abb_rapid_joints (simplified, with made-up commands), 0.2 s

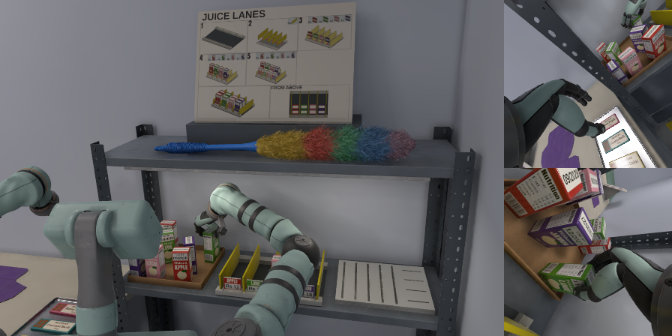R joints 105 56 -63 79 106 -68 -14, 706 -125 80, 47 -17 -87, 34 94 -1, 29, tips 13 18 104, 18 59 105, 3 59 106. L joints 122 86 -60 116 130 -109 89, 492 208 188, 0 0 -100, -99 13 0, 48, tips 12 -9 104, 17 -70 105, 4 -70 105. Torso joints 124. Base. Camera -478 -273 648, 96 1 -29, -1 -100 -4
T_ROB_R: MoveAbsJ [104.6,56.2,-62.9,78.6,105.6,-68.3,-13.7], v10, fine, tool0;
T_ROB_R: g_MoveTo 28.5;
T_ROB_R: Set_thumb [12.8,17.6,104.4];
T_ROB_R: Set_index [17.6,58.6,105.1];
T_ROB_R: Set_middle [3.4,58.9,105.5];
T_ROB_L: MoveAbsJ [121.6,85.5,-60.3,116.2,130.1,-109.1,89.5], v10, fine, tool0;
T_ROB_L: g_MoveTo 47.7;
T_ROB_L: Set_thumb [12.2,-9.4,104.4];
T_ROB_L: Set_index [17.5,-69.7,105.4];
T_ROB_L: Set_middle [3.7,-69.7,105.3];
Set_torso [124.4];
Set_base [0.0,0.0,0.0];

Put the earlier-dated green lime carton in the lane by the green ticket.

T_ROB_R: MoveAbsJ [105.1,56.3,-62.8,78.4,106.1,-69.0,-13.5], v30, fine, tool0;
T_ROB_R: g_MoveTo 13.7;
T_ROB_R: Set_thumb [14.8,39.8,98.3];
T_ROB_R: Set_index [17.0,44.1,101.1];
T_ROB_R: Set_middle [3.6,50.6,103.2];
T_ROB_L: g_MoveTo 47.8;
T_ROB_L: Set_thumb [12.3,-9.2,104.4];
T_ROB_L: Set_index [17.4,-69.8,105.4];
Set_base [0.1,0.2,0.0];
